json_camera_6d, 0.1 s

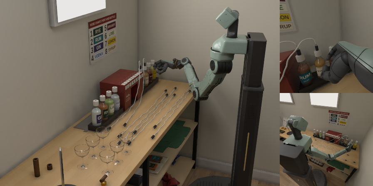R 124 -177 3088, -77 63 8, -42 -60 68, 12, tips 23 35 129, 24 78 131, 7 52 90, -14 48 80. Base. Camera 1125, 0 -93 -37
{"arm": {"position": [0.124, -0.177, 3.088], "rotation": [-0.478, -0.490, -0.729, -0.416, -0.605, 0.679], "gripper": 0.012, "thumb": [0.023, 0.035, 0.129], "index": [0.024, 0.078, 0.131], "middle": [0.007, 0.052, 0.090], "ring": [-0.014, 0.048, 0.080]}, "base": [0.000, 0.000, 0.000]}

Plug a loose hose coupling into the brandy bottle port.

{"arm": {"position": [0.134, -0.162, 3.089], "rotation": [-0.539, -0.357, -0.763, -0.492, -0.601, 0.629], "gripper": 0.012, "thumb": [0.023, 0.035, 0.129], "index": [0.024, 0.078, 0.131], "middle": [0.008, 0.053, 0.090], "ring": [-0.014, 0.048, 0.080]}, "base": [0.000, 0.000, 0.000]}
